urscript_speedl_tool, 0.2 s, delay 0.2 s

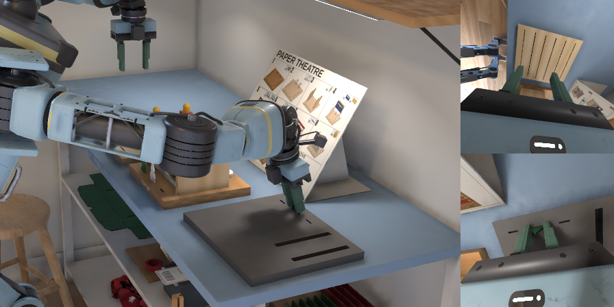R 167 717 1543, 26 96 14, 46 0 -89, 24. L -241 533 1990, -1 100 0, 90 1 43, 55. Base. Camera 1535, 1 36 93, 100 -3 0

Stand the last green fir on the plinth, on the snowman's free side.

speedl(in_tool([-0.039, -0.032, -0.148, 0.00, 0.00, 0.00]), a=5) # right
rq_move(255) # right
speedl(in_tool([0.000, 0.000, 0.000, 0.00, 0.00, 0.00]), a=5) # left
rq_move(129) # left
set_base([0.000, 0.000, 0.00])
